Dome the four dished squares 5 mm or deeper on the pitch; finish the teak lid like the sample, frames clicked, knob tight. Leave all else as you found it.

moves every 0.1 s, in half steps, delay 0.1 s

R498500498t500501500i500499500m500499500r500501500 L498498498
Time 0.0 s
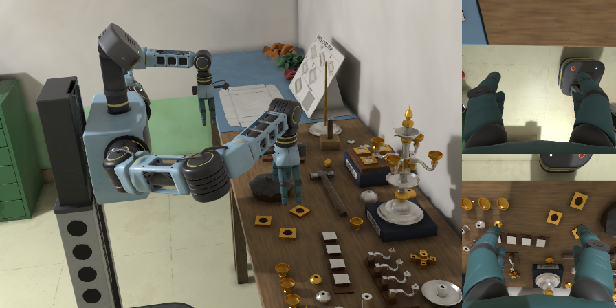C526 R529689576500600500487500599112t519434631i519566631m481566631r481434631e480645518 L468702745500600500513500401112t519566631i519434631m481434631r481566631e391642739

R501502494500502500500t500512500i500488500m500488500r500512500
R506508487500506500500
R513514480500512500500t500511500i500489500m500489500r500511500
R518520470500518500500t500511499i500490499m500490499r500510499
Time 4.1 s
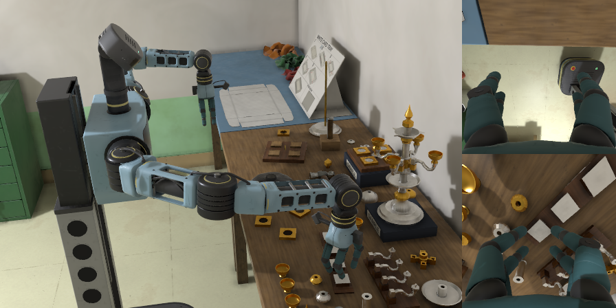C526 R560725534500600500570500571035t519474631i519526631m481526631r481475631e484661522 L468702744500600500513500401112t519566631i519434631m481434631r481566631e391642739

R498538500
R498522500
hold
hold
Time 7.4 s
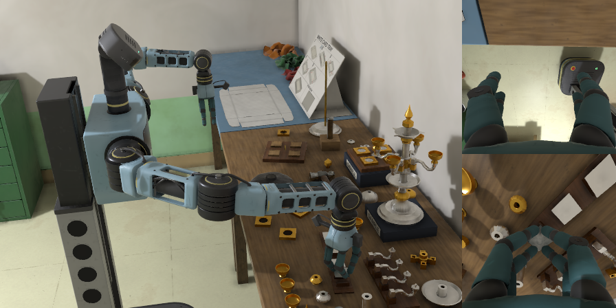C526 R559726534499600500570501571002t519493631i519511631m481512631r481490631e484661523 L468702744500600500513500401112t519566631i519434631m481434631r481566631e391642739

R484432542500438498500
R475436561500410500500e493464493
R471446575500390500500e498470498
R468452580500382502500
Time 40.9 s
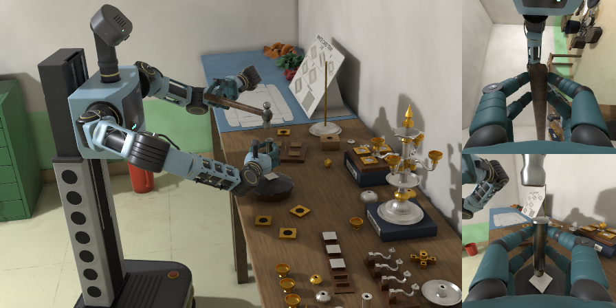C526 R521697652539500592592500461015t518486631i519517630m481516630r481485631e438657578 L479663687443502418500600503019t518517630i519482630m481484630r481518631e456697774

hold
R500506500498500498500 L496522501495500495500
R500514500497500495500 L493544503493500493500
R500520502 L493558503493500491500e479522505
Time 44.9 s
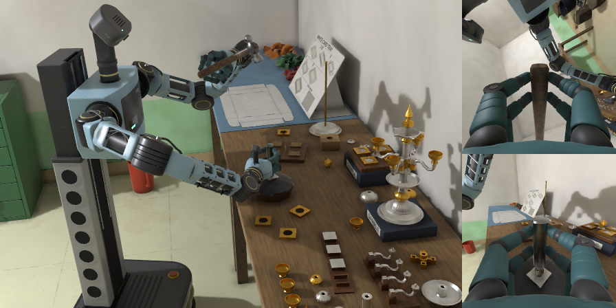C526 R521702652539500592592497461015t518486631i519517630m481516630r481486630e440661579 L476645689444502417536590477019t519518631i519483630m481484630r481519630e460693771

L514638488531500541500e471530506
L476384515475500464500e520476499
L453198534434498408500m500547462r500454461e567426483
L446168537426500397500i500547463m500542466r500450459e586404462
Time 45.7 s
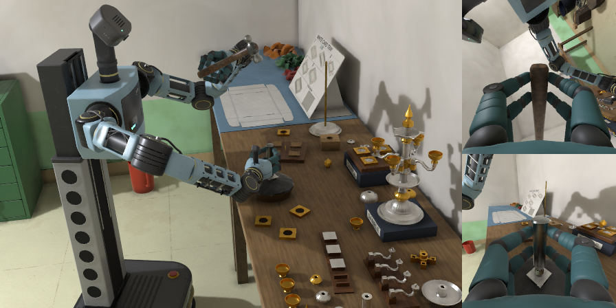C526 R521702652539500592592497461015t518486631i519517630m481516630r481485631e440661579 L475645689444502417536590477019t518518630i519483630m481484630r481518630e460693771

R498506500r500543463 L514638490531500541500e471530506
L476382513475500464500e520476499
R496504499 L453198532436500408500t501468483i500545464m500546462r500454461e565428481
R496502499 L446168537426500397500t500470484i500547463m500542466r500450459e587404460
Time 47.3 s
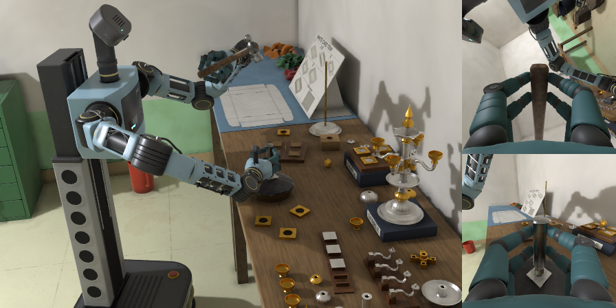C526 R521702652539500592592497461015t518486631i519517630m481516630r481485630e440661579 L475645689444502417536590478019t518518630i519483630m481484630r481518630e460693771

L512636488529500538500e471530508
L476382515475500462500e520476499
L453198534436500408500m500547463r500454461e568426479
L448170537426500399500i500547462m500542466r500450459e584404461
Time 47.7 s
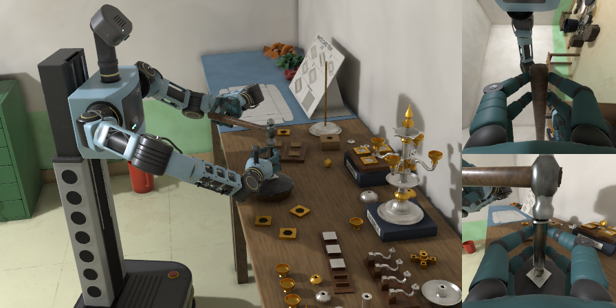C526 R521702652539500592592498461015t519486631i519517630m481516630r481485630e439661579 L480674686443502418506600498019t519517630i519482631m481486630r481521631e453701773

L473366516468502457500e533464482
L510606489520500531500e467538516
L541798469562500588500m500545464e425586528
L547838466573498599500e431580514
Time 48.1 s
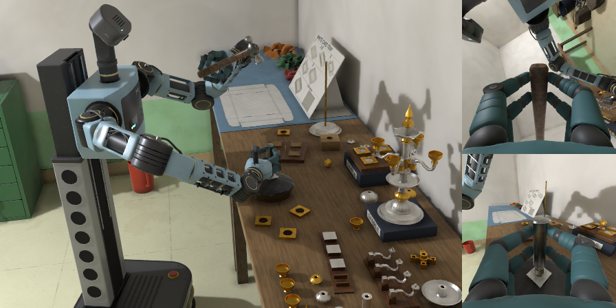C526 R521702652539500592592497461015t518486631i519517630m481516630r481485630e440661579 L476645689444502417536591478019t519517630i519482631m481484630r481518630e460693771

R498504500 L512636488531500539500e471530508
L476384515475500464500e520476499
L453198534434500408500i500545463m500547462r500454461e565428481
L448168537426502399500t499471484i500547462m500542466e585404459
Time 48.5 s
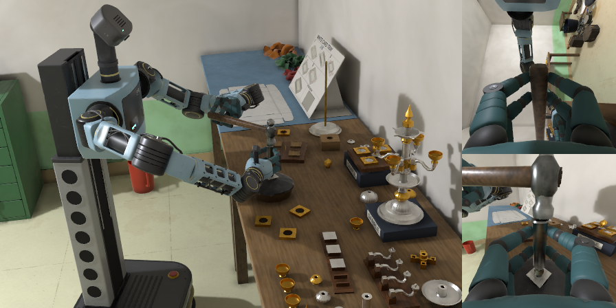C526 R521702652539500592592498461015t519486631i519517630m481516630r481485630e439661579 L480675686443502418505600498019t519517630i519482631m481486630r481520630e453701773

L473366516468502455500e533464482
L510606489522500529500e467538516
L541798467564498588500t500469483i500546463m500545464r500452459e425588530
L547836466573498599500e431580514
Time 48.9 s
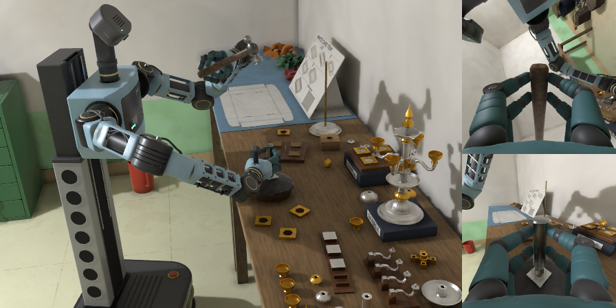C526 R521702652539500592592497461015t518486631i519517630m481516630r481485630e440661579 L476645689444502417536591478019t518518630i519482630m481484630r481518630e461693771

L514636488529500538500e469530508
L478416511482500473500e512484502
L476386513479500465500m500547462r500454461e515478506
L492486503499500494500t500470484m500543465e502496502
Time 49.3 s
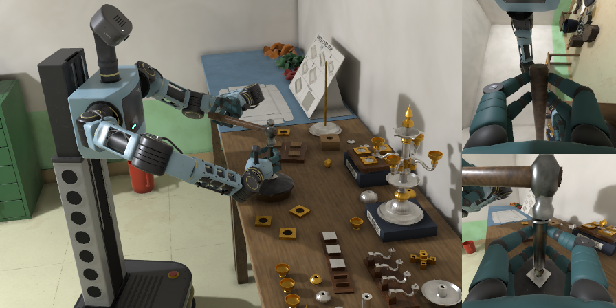C526 R521703652539500592592498461015t519486631i519517630m481516630r481485630e439661579 L480675686443502418504600499019t518517630i519482630m481485630r481520630e453701773

L505560495512500516500e490512501
Le490512499
L500518498
L498502500496500497500
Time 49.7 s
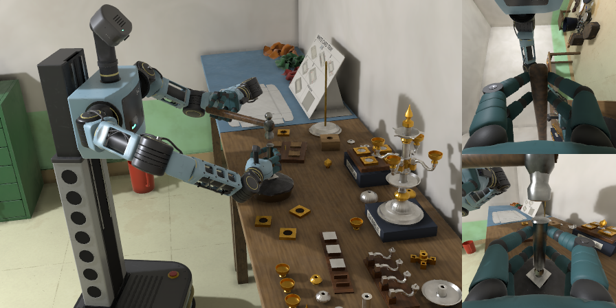C526 R522703652539500592592498461015t519486631i519517630m481516630r481485630e440661579 L480675686443503418504600500019t519517630i519482630m481485630r481519630e453701774

hold
L498498502497500495500
Rm500457469r500543462
L493460505490500484500
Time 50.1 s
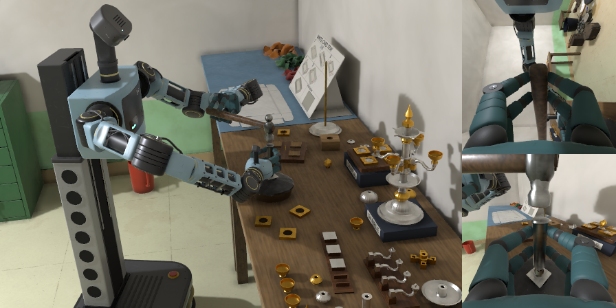C526 R521703652539500592592498461015t519486631i519517630m481516630r481485630e440661579 L480676686443502418504600500019t519517630i519482630m481485630r481519630e453702773

L484392514473500466500e521478497
L471304522452502439500e545456484
L459228531433502414500e572424464
L469308522452502439500
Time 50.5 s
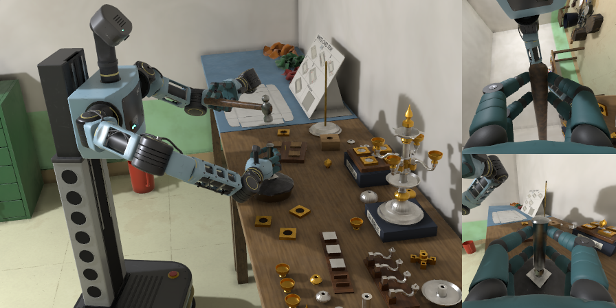C526 R521703652539500592592498461015t519486631i519517630m481516630r481485630e440661579 L478661688443502418519598489019t519517630i519482630m481485630r481519630e456698773

L496514499500500502500
L532728474547498567500e438572526
L554856461576498604500e422590521
L532754474554500574500e450554511
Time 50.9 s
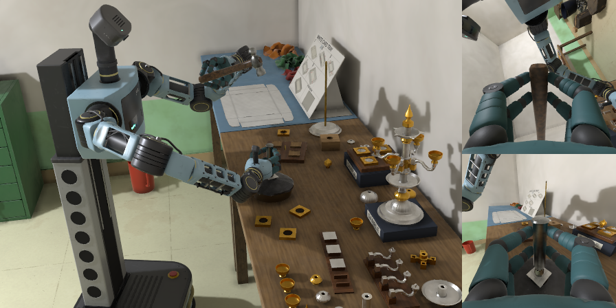C526 R521702652539500592592497461015t518486631i519517630m481516630r481486630e440661579 L477652689444501417529594482019t518517630i519482630m481484630r481519630e458696771

L492508503502500500500e495502505
L460276527453500431500e543450494
L446154541424500394500e583408469
L455254530442502423500i500547462m500542467r500450459
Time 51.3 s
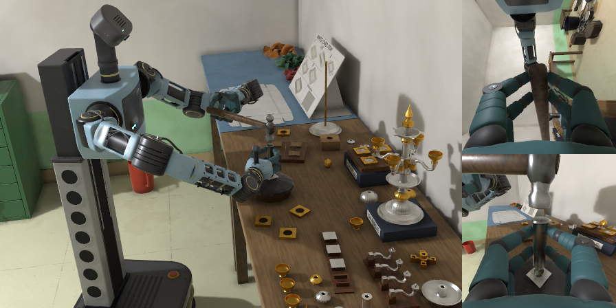C526 R521703652539500592592498461015t519486631i519517630m481516630r481485630e439661579 L479668687443501418512599493019t519517630i519482630m481486630r481521631e454700773

L490488503493502495500
L528716476546500563500m500544465e442566524
R500506500 L554850461576498604500e424586520
L532752474554500574500e450552511
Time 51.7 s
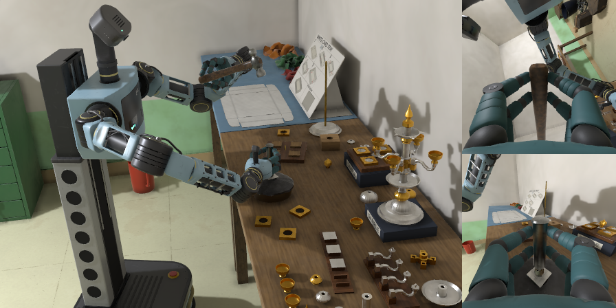C526 R521703652539500592592497461015t518486631i519517630m481516630r481486630e440661579 L477652689443501418529594481019t518517630i519482630m481484630r481519630e458696771

L494508501502500500500e495502505
L462276527451500430500e543450494
R496502497 L446154539424498394500e583408469
L455252530442500423500m500542467
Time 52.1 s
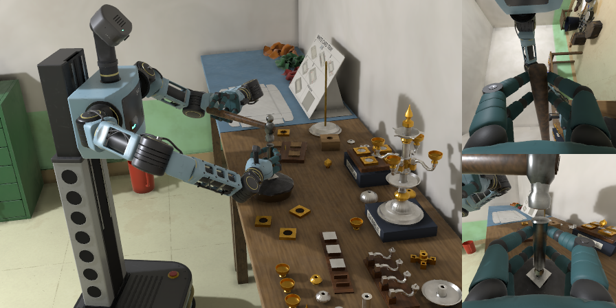C526 R522703652539500592592498461015t519486631i519517630m481516630r481485630e440661579 L479668687443501418512599493019t519517630i519482630m481486630r481520630e454700773

L489488505495500495500
L528714476546500563500m500544465e442566522
R500504500 L554850461574500603500e427586518
L532752474554502572500
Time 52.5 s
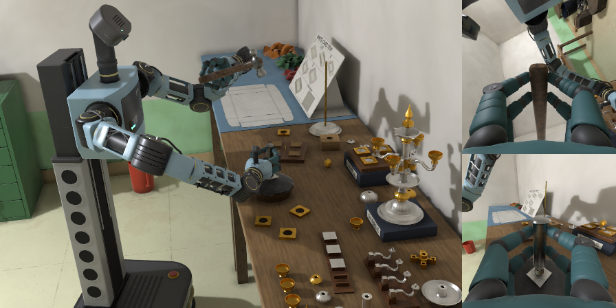C526 R521703652539500592592497461015t518486631i519517630m481516630r481485630e440661579 L477652689444501417528594482019t518517630i519482630m481484630r481519630e458696772

L493508503502500500500
R494504499 L460274527451500430500e543450494
R496504499 L446152539424498396500e583408469
L455252530
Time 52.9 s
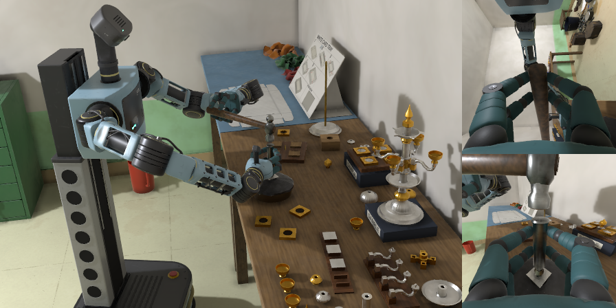C526 R522703652539500592592498461015t519486631i519517630m481516630r481485630e440661579 L480668687443501418511599493019t519517630i519482630m481486630r481520630e454700773

L490488503495500495500
L530716476546500563500e442564524
L554850461576500604500e427584518
L532752474554502572500e452552509
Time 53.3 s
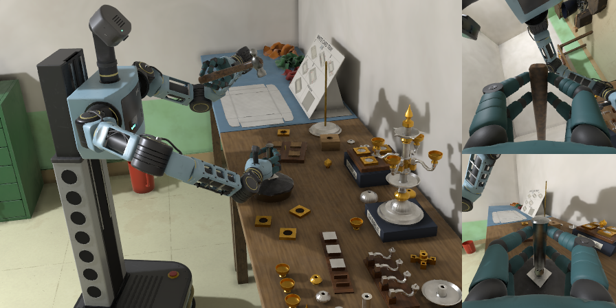C526 R521703652539500592592497461015t518486631i519517630m481516630r481486630e440661579 L477652689444501417528594482019t518517630i519482630m481484630r481519630e458696772

L492506503500500500500e495502503
L460274527451500430500e543450494
L446152541424498396500e583408469
L455252530442500423500
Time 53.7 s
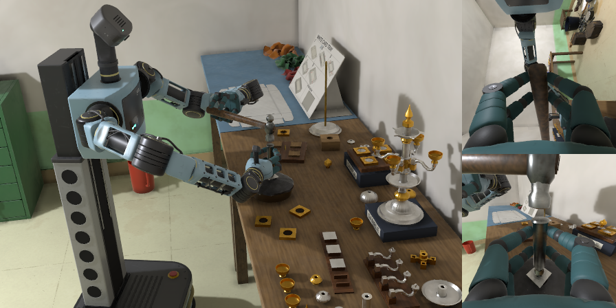C526 R522703652539500592592498461015t519486631i519517630m481516630r481485630e440661579 L479668687443501418511599493019t519517630i519482630m481486630r481520630e454700773

L490488503493500493500
L530716476544500563500e442564522
L554850461576500604500e427584518
L532752474554502574500e452550509
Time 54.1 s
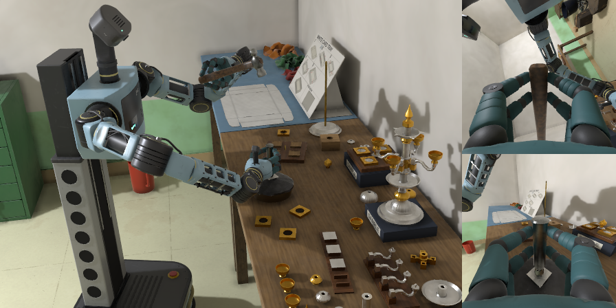C526 R521703652539500592592497461015t518486631i519517630m481516630r481485630e440661579 L477652689444500417528594481019t518517630i519482630m481484630r481519630e458697772

L492506503502500500500e497500506
L460274527451498430500e543450494
L446152541424498394500e583408469
L455252530443500421500i500548461m500542466r500450460
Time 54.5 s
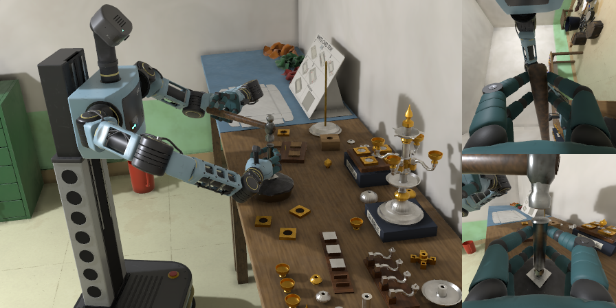C526 R522703652539500592592498461015t519486631i519517630m481516630r481485630e440661579 L479668687443500418511599493019t519517630i519482631m481486630r481520630e454700773

L490488503495502493500
L528714476546500563500e444564522
L554850461574500603500m500545464e427586518
L532752474
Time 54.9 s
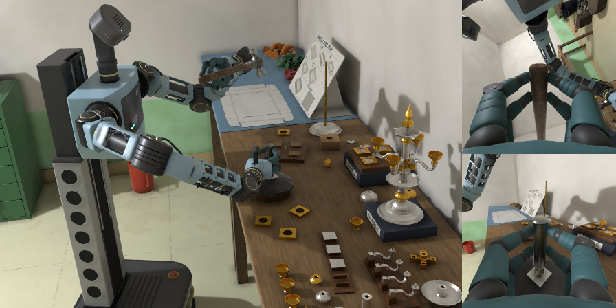C526 R521703652539500592592497461015t518486631i519517630m481516630r481485630e440661579 L477652689443501418528594481019t518517630i519482630m481484630r481519630e458696771

L493508503502500500500
L460274527451500430500e543450494
L446152539424498394500e585406470
L455252530442500423500m500541468
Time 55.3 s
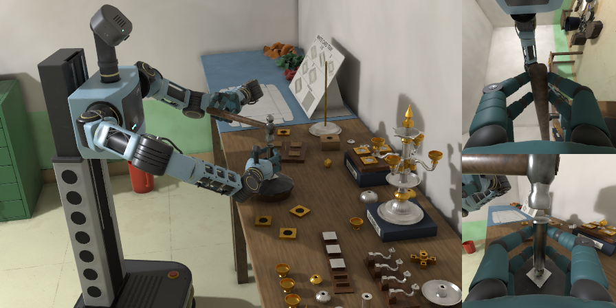C526 R522703652539500592592498461015t519486631i519517630m481516630r481485630e440661579 L479668687443500418511599493019t519517630i519482630m481486630r481521631e454700773

L489488505495500495500
L528716476544500563500m500543466r500451459e442564522
L554850461574500603500e427584518
L532752474554502572500
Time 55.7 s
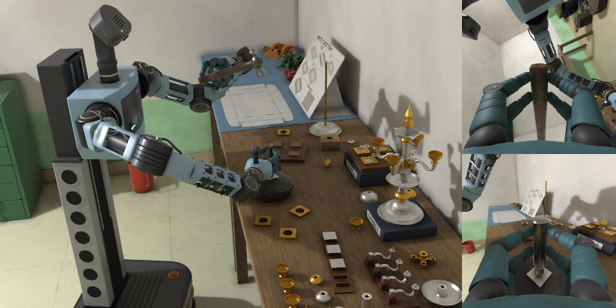C526 R521703652539500592592497461015t518486631i519517630m481516630r481485630e440661579 L477652689444500417528594481019t518517630i519482630m481485630r481519630e458696772

L492506503502500500500
L471374516475500460500i500546462m500545464r500453460
L482426510487500478500
L500524498505500505500i500547461m500543467r500451459e498502502
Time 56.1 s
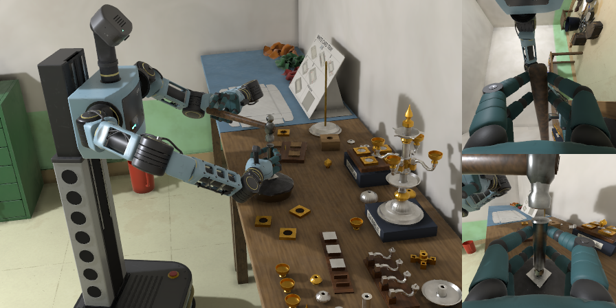C526 R521703652539500592592498461015t519486631i519517630m481516630r481485630e440661579 L479671687443501418508600495019t519517630i519482630m481485630r481519630e453701773

L509556493510500516500
L505530497
hold
L496500499499500496500
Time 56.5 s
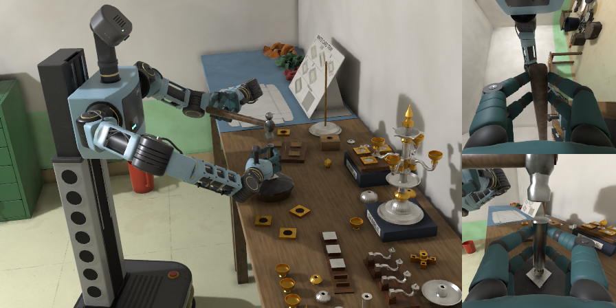C526 R522703653539500592592498461015t519486631i519517630m481516630r481485630e440661579 L480675687443501418504600498019t519517630i519482630m481485630r481519630e453701774

L498498500
L496486499495500491500
L486428498483500475500
L472354498469500451500
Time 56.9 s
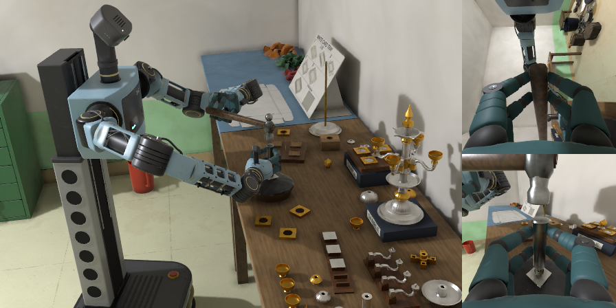C526 R521703652539500592592498461015t519486631i519517630m481516630r481485630e440661579 L479675686443501418505600499019t519517630i519482630m481485630r481519630e453701774

L458266508448500424500e563436469
L453244518441500415500e574414460
L479406507475500466500e526470488
L516624488523500536500e463544517
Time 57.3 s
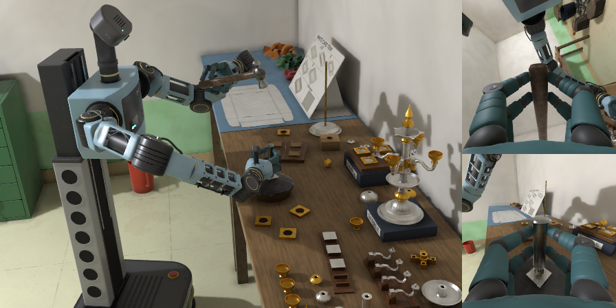C526 R521703652539500592592498461015t519486631i519517630m481516630r481485630e440661579 L475643687444503417538590477019t519517630i519482630m481485630r481519630e462692770

L549806469561498594500m500545465r500453460e424592526
L553840467570500603500e430584510
R498504500 L514638488529500540500e469532506
R496504497 L474386514477500462500e520474501
